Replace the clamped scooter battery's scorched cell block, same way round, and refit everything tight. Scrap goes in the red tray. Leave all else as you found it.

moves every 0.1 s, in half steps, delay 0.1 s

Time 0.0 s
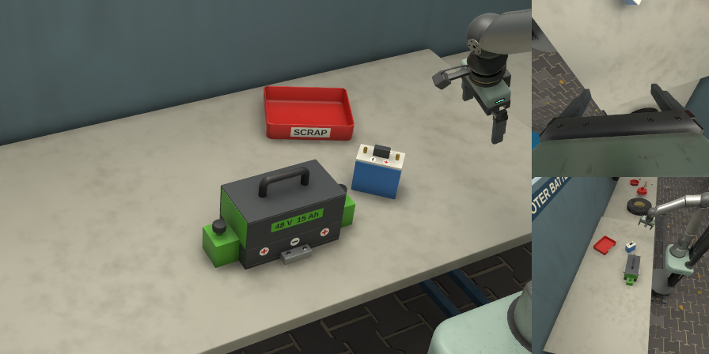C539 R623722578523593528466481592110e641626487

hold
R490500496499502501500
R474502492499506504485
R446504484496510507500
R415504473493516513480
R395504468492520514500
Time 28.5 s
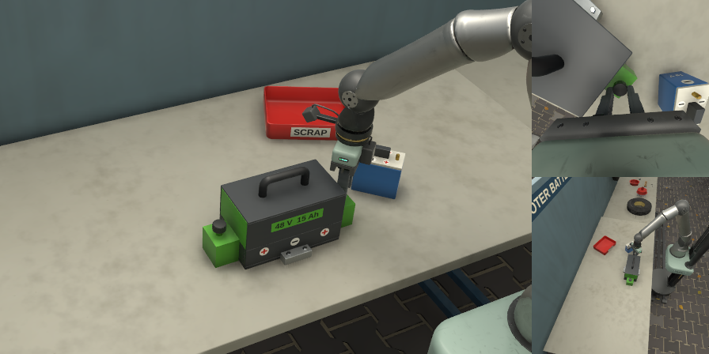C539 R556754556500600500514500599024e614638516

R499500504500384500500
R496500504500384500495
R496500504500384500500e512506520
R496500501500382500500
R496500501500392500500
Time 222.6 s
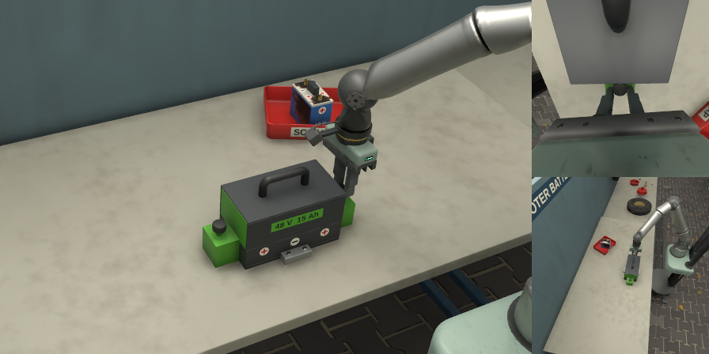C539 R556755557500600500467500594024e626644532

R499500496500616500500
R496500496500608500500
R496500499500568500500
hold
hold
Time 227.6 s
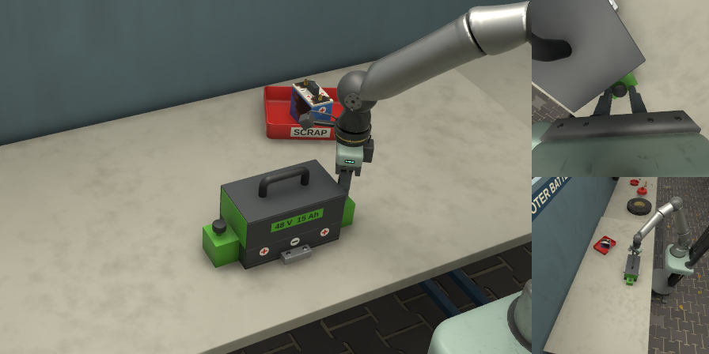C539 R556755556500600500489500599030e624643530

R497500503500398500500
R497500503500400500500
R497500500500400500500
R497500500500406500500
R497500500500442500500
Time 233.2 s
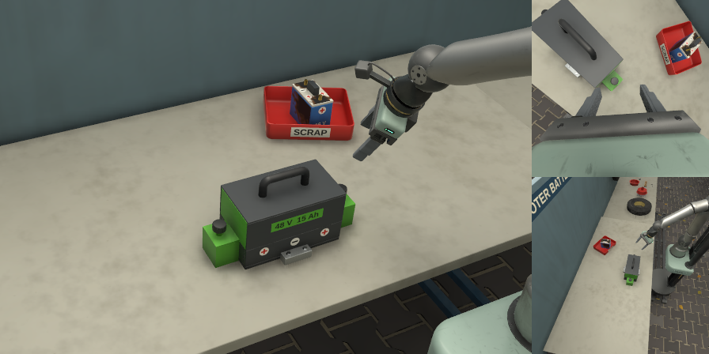C539 R560720552466588532523475594070e637626477

hold
hold
hold
hold
hold
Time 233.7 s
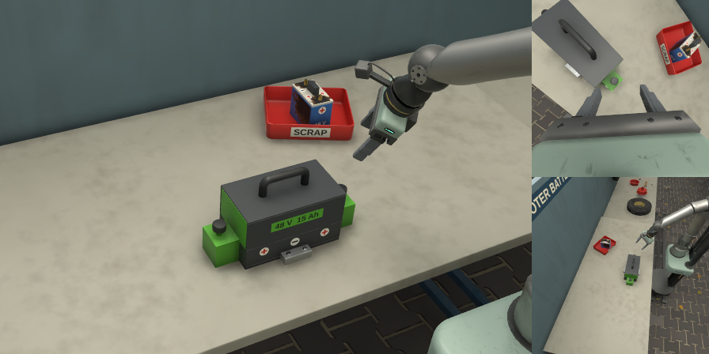C539 R560720552466588532523475594070e637626477

done
